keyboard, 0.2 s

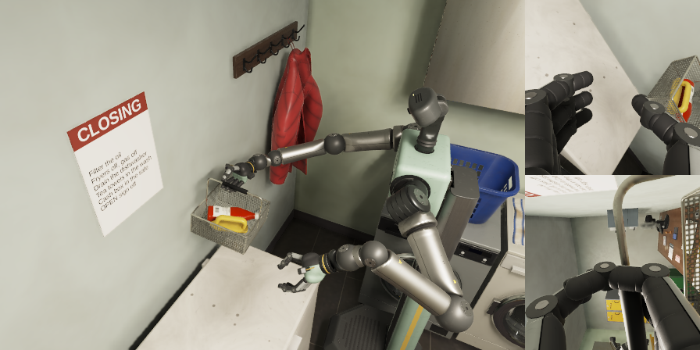R -150 913 1181, -59 -10 -80, -7 99 -8, 17, tips 0 -21 145, 23 -21 99, 0 14 147, -23 12 146. L 76 967 764, -78 60 20, -22 -55 81, 42, tips 0 30 145, 23 -29 147, 0 -29 147, -23 -29 147. Camera 2244, 0 59 80, 100 -1 0

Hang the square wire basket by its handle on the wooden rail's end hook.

R> d1 r2 x15 L> r2
